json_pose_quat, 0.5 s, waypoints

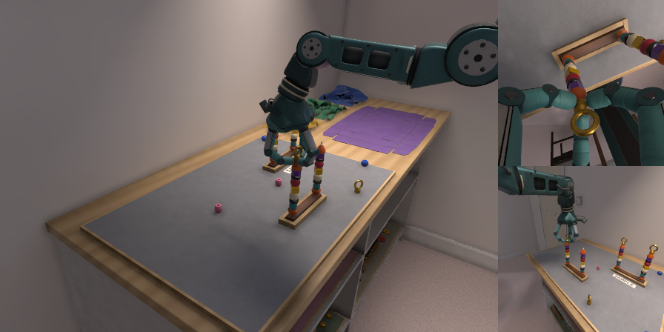R 588 96 168, -18 -14 -97, -76 -60 23, 15, tips 0 -15 135, 14 8 137, -14 8 137. Base. Camera 259 738 510, 52 -73 -44, -81 -59 2
{"arm": {"position": [0.588, 0.096, 0.168], "rotation": [0.104, 0.894, -0.433, -0.050], "gripper": 0.015, "thumb": [0.000, -0.015, 0.135], "index": [0.014, 0.008, 0.137], "middle": [-0.014, 0.008, 0.137]}, "base": [0.000, 0.000, 0.000]}

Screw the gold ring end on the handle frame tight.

{"arm": {"position": [0.591, 0.095, 0.168], "rotation": [0.113, 0.986, 0.119, 0.015], "gripper": 0.018, "thumb": [0.000, -0.017, 0.135], "index": [0.014, 0.008, 0.136], "middle": [-0.014, 0.009, 0.136]}}
